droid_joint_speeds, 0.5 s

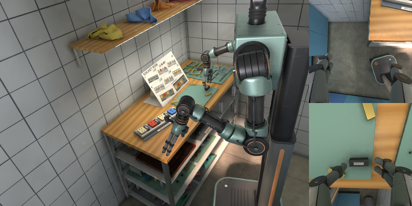R joints -16 55 76 59 -67 94, 323 -583 54, 0 1 -100, -28 -96 -1, 65, tips 0 -41 146, 12 40 147, -12 40 147. L joints -12 5 135 5 -105 72, 385 247 217, 29 0 -96, -35 -93 -11, 126, tips 0 75 145, 12 -74 147, -12 -74 147. Torso joints 885. Base. Camera 134 1017 1011, 32 -77 -56, -95 -28 -15

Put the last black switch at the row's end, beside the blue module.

[0.01, -0.01, 0.00, -0.02, -0.01, 0.01, 0.49, 0.000, 0.000, 0.000, 0.000, 0.000, 0.000, 0.000, 0.000, 0.000, 0.00, 0.00, 0.00, 0.00, 0.00, 0.00, 0.00, 0.000, 0.000, 0.000, 0.000, 0.000, 0.000, 0.000, 0.000, 0.000, 0.000, 0.000, 0.000, 0.000]
